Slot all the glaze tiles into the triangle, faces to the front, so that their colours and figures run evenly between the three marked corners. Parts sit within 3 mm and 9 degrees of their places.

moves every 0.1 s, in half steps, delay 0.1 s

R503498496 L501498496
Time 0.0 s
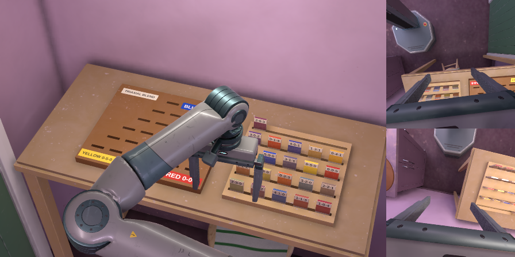C546 R638772503500600500404500528128e687724436 L509773459500600500404500528128e448719401

B500504497
B502513488
R498498498 B504525475
B506536464
B507546456
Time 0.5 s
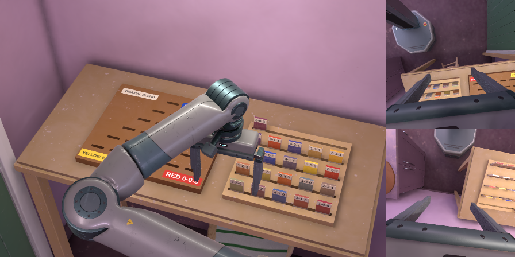C546 R642771504500600500407500536128e685724434 L509773471500600500407500536128e444720416

B508552450
B509554447
L503496496 B510554447
B509551449
B508545455
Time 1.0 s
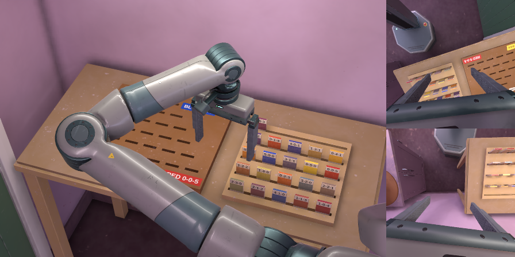C546 R647772507500600500415500552128e677724429 L511773499500600500415500552128e438719459

B506536464
B504526474
B502514486
hold
hold
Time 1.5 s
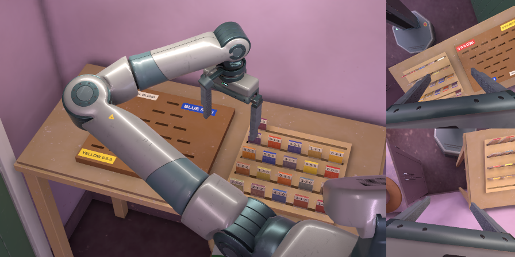C546 R650772508500600500419500559128e674724427 L514773511500600500419500559128e438718477

hold
hold
hold
hold
hold
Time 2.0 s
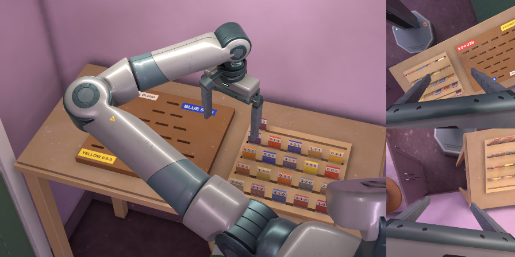C546 R650772508500600500419500559128e674724428 L514773511500600500419500559128e437719477

hold
hold
hold
hold
R503498492 L516506502500496500460
R508498487 L533516507500492500460
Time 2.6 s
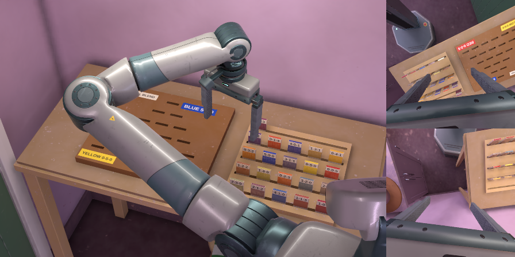C546 R651772508500600500419500559128e674724428 L515773511500600500419500559126e438718477

R517498478e516492488 L560530517500486500460
R526498473e523484479 L581542524500480500460
R531498468e530484474 L593552527502476500460
R531498464 L595560528502476498487
R529498466 L585570526502476498500
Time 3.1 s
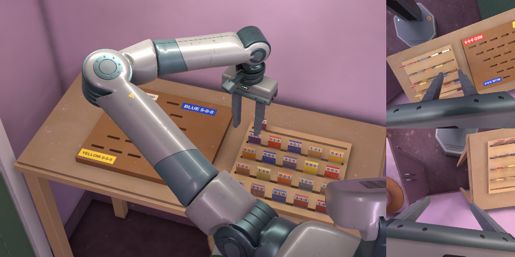C546 R655771503500600500419500559128e680721422 L530782515499600500412499548048e455700485

R525498469 L572578522501476496500
R520498475 L549580513500480498500
R515498478 L529576506503486496500
R512498484 L512558502502492498500
R508496487 L504540499
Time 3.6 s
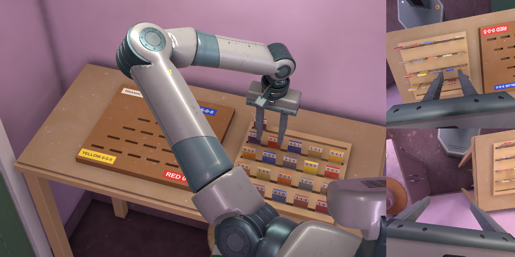C546 R660772498500600500419500559128e686721417 L542799520499600500406499535046e469698494

R505498491 L501520496
R503498494
hold
hold
hold
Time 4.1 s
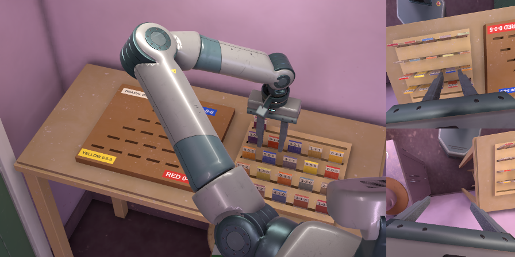C546 R661771497500600500419500559128e686721417 L542803520500600500406500534046e469699495

L500498498
R501498496 L500496498
R501496494 L501496496
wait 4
L500510498
L500524498
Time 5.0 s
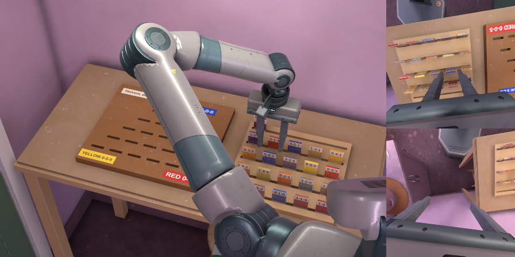C546 R661771496500600500419500559128e687721417 L542803519500600500406500534046e469699495

L500546498
L500558498
L500554498
L501540496
L501520496e505518511
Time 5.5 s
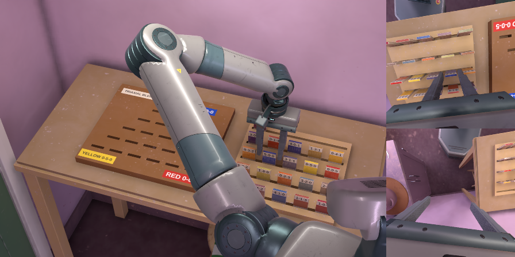C546 R661771496500600500419500559128e687721417 L542814520500600500406500534046e473703499

Le499514506
hold
L500498498500500500483
L500498498
hold
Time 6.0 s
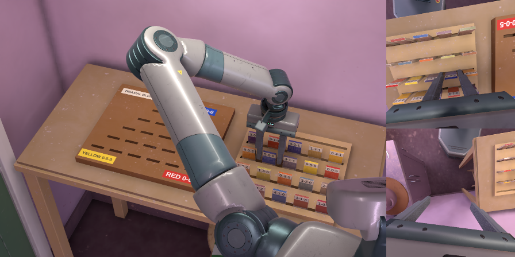C546 R661771496500600500419500559128e687721417 L542816519500600500406500534037e472704499

hold
L498494498
L498476498500500500491
L498452498
L498422502
L489406507
